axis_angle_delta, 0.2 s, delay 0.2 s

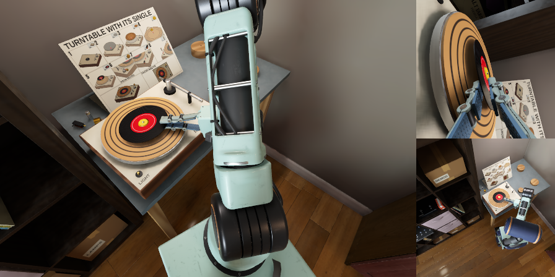R 438 2 940, 61 77 -19, 11 15 98, 14. Base. Head -29 53. Camera -16 99 1441, 52 -29 -80, -49 -87 0

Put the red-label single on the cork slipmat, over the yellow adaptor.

position: -1.8 -2.2 0.3; rotation: -0.75 0.66 0.02 6.0
base: 0.0 0.0 0.0
